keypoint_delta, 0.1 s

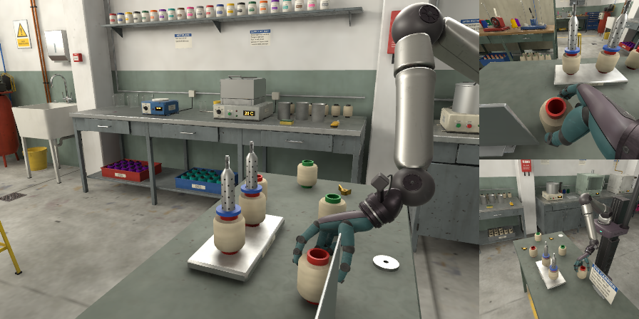R 151 384 577, -41 79 -46, -75 0 66, 75, tips 15 2 124, 24 92 125, 6 93 126, -10 40 66, -21 39 60. Base. Camera 456, 0 28 96, 100 1 0

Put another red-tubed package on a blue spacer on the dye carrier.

R500500500493500505506500494t500505500i500497500m500495500r500500500l500500500
